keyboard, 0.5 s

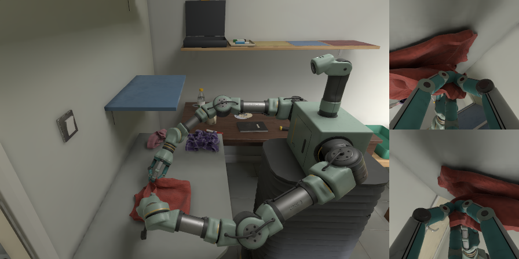R -205 696 797, -42 57 -70, 86 1 -51, 2, tips 0 -8 147, 10 3 148, -7 7 148. L -203 695 649, -34 57 74, -91 -2 -40, 1, tips 0 6 147, 7 0 148, -6 -11 148. Base. Camera 1543, -1 48 88, 100 2 0

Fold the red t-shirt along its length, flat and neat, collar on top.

R> a4 f12 w3 k4 e8 l10 z30 L> a3 f13 s3 i3 q8 l11 z34
